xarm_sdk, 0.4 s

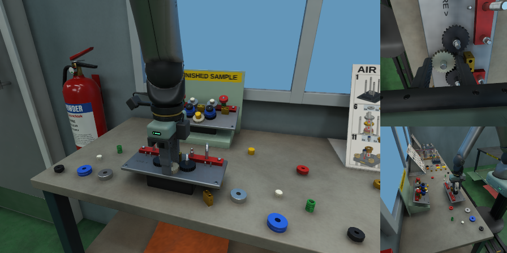R 483 40 66, 1 0 -100, 100 -1 1, 39. Base. Camera 92 -137 345, 87 29 -39, 31 -95 -1
arm.set_servo_cartesian([483.2, 39.8, 66.1, 179.7, 0.1, 89.4])
arm.set_gripper_position(301)
base.move(0.0, 0.0, 0.0)

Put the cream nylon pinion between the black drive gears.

arm.set_servo_cartesian([483.2, 39.8, 65.0, 179.7, 0.2, 89.4])
arm.set_gripper_position(417)
base.move(0.0, -0.1, 0.0)
